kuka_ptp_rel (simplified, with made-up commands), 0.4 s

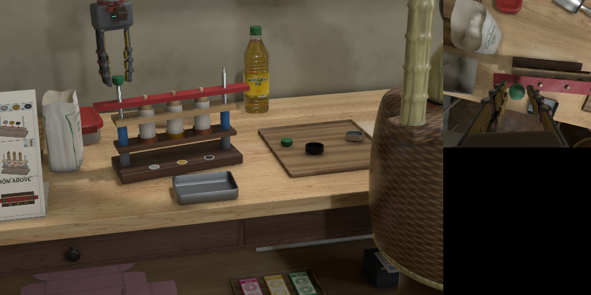R joints -39 57 10 43 0 70 39, 662 521 271, -1 0 -100, 1 -100 0, 42. Torso joints 329. Camera -885 1020 742, 82 -42 -39, -46 -89 -3

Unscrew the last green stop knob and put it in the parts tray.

PTP_REL {A1 0.00, A2 0.21, A3 -0.14, A4 -0.21, A5 0.01, A6 0.20, A7 10.14}
GRIP(24.0)
